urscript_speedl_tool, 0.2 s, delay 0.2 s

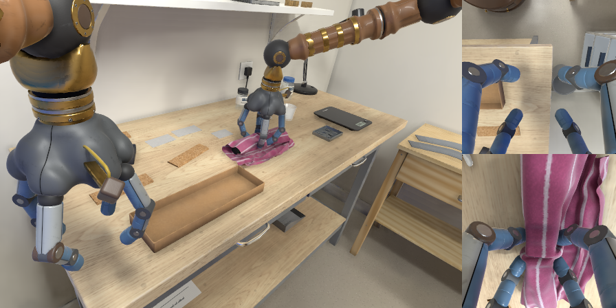R 140 432 849, -4 100 4, -2 4 -100, 50, tips 0 -34 179, 36 7 179, 5 35 179, -33 -5 178. L -168 318 286, 0 100 0, -4 0 -100, 80, tips 0 50 179, 49 0 179, 0 -50 179, -50 0 179. Base. Camera 1367, 5 51 86, 99 -10 0

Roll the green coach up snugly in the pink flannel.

speedl(in_tool([-0.002, -0.003, 0.002, 0.49, -0.47, -0.01]), a=5) # right
rq_move(210) # right
set_thumb([0.000, 0.000, 0.000]) # right
set_index([0.000, 0.000, 0.000]) # right
set_middle([0.000, 0.000, 0.000]) # right
set_ring([0.000, 0.000, 0.000]) # right
speedl(in_tool([0.001, 0.001, -0.001, 0.00, 0.00, 0.00]), a=5) # left
rq_move(151) # left
set_thumb([0.000, 0.000, 0.000]) # left
set_index([0.000, 0.000, 0.000]) # left
set_middle([0.000, 0.000, 0.000]) # left
set_ring([0.000, 0.000, 0.000]) # left
set_base([0.000, 0.000, 0.00])
